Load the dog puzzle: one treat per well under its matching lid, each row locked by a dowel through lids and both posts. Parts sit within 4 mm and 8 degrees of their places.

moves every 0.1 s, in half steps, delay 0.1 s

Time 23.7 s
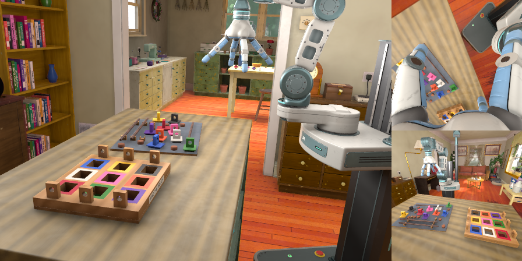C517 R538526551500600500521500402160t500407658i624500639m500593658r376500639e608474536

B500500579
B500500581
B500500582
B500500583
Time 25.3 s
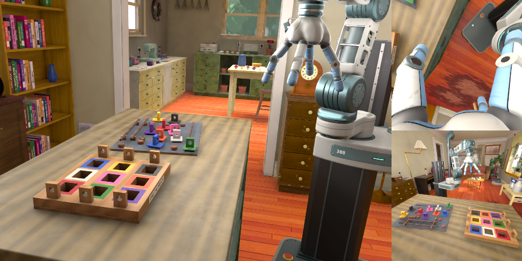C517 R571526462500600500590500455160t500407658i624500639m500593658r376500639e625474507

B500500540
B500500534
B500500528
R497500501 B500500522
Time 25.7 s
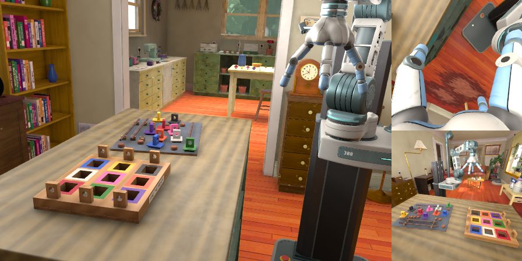C517 R582526453500600500595500467160t500407658i624500639m500593658r376500639e630474505

B500500515
B500500508
hold
hold
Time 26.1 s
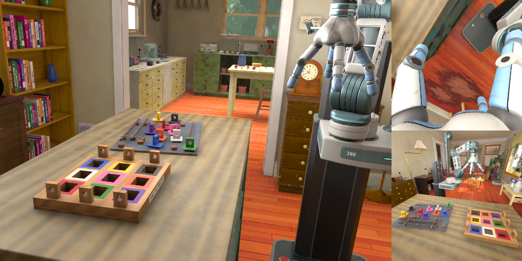C517 R584526451500600500595500470160t500407658i624500639m500593658r376500639e631474504

hold
B502500500
B510500502
B522500503
B534500505
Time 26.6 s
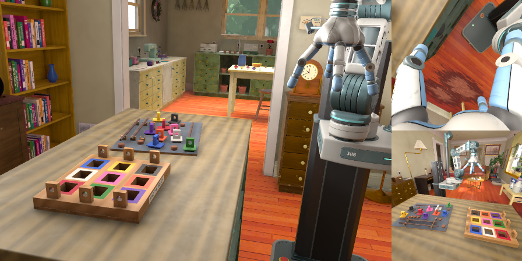C517 R584526448500600500596500471160t500407658i624500639m500593658r376500639e630474500

B544500507
B552501509
B558501509
B561501508
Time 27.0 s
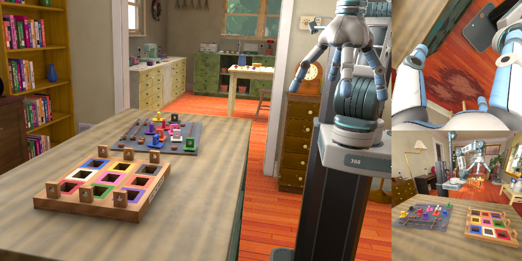C517 R580526426500600500596500473160t500407658i624500639m500593658r376500639e624474478

B562500508
B561500508
B558501509
B552501509
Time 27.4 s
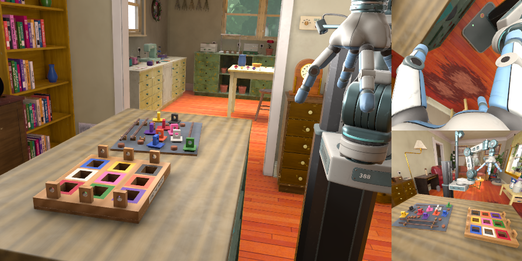C517 R575526402500600500597500475160t500407658i624500639m500593658r376500639e620474457

B543500505
B533500502
B522500503
B510500503
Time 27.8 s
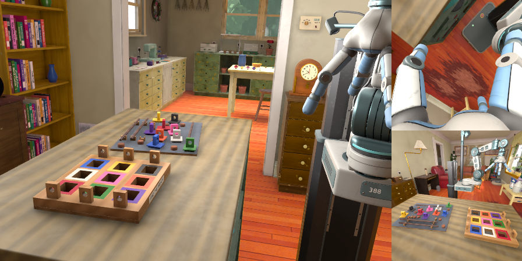C517 R572526380500600500597500477160t500407658i624500639m500593658r376500639e615474435

hold
hold
hold
hold
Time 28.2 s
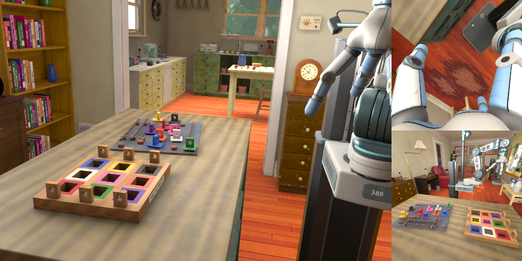C517 R572526379500600500597500477160t500407658i624500639m500593658r376500639e615474435

hold
hold
B500500497
B500500492
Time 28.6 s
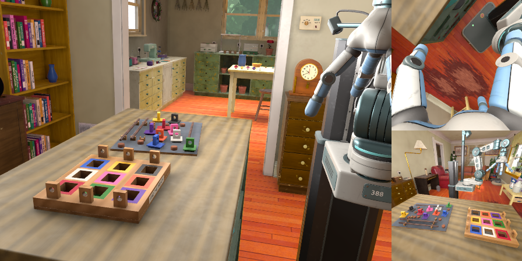C517 R572526379500600500597500477160t500407658i624500639m500593658r376500639e615474435

B500500485
B500500477
B500500471
B500500465
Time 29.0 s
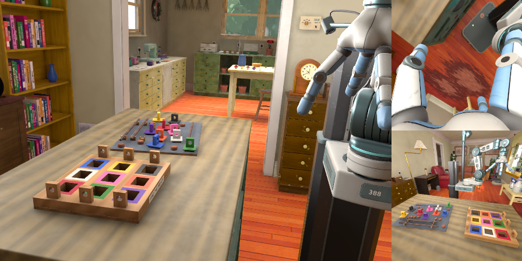C517 R567526382500600500596500472160t500407658i624500639m500593658r376500639e613474436

R499500502 B500500460
B500500454
B500500448
B500500443
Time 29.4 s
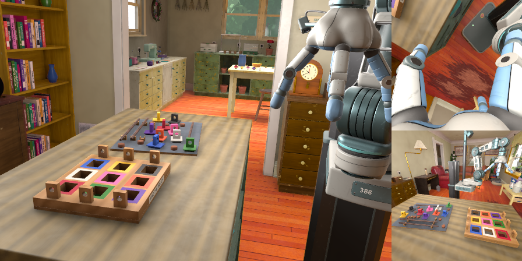C517 R556526391500600500592500460160t500407658i624500639m500593658r376500639e608474439

B500500439
B500500435
B500500431
R499500502 B500500427
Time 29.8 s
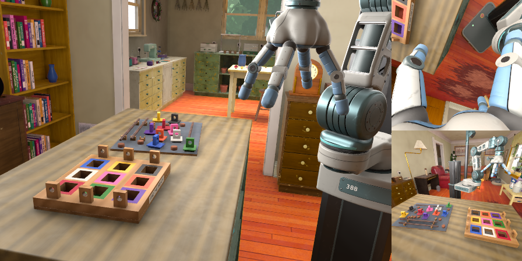C517 R542526406500600500582500443160t500407658i624500639m500593658r376500639e602474444

B500500424
B500500421
B500500419
B500500418
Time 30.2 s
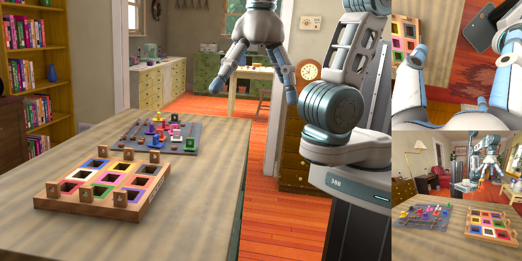C517 R528526429500600500566500425160t500407658i624500639m500593658r376500639e596474451

B500500418
B500500417
B500500417
B500500418
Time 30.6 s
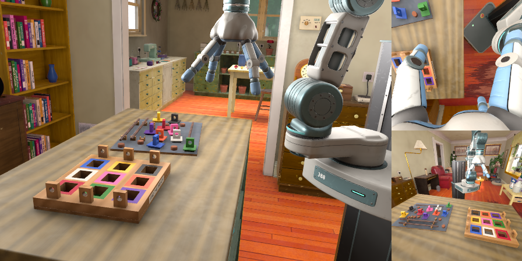C517 R521526456500600500545500411160t500407658i624500639m500593658r376500639e591474460

B500500419
B500500421
B500500424
B500500427
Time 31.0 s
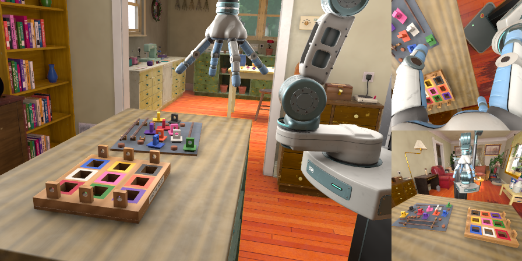C517 R520526483500600500521500402160t500407658i624500639m500593658r376500639e589474470

B500500430
B500500434
B500500439
B500500444
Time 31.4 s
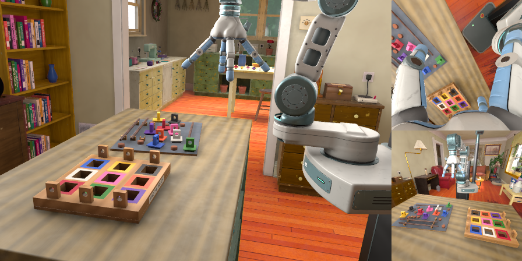C517 R525526506500600500500500400160t500407658i624500639m500593658r376500639e590474478

B500500449
R498500499 B500500454
B500500460
B500500466
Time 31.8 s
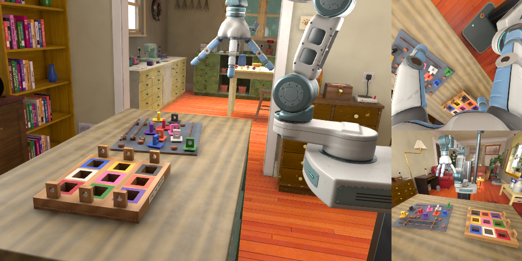C517 R531526521500600500485500401160t500407658i624500639m500593658r376500639e591474483

B500500472
B500500478
B500500485
R499500497 B500500492
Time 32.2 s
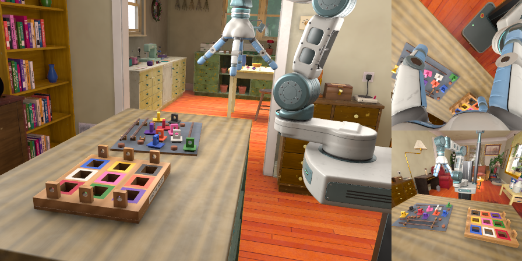C517 R535526529500600500477500403160t500407658i624500639m500593658r376500639e592474486

hold
hold
hold
hold
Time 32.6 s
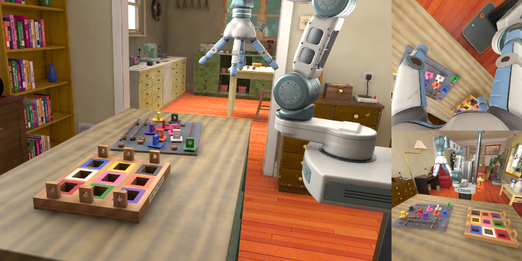C517 R536526530500600500476500403160t500407658i624500639m500593658r376500639e592474486

B507500501
B521500504
B536500508
B544500511
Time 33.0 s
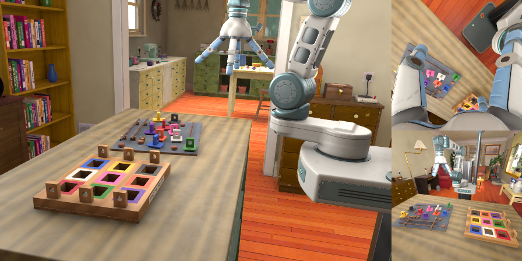C517 R527526531500600500477500403160t500407658i624500639m500593658r376500639e583474488

B543501511
B533500508
B518500503
hold
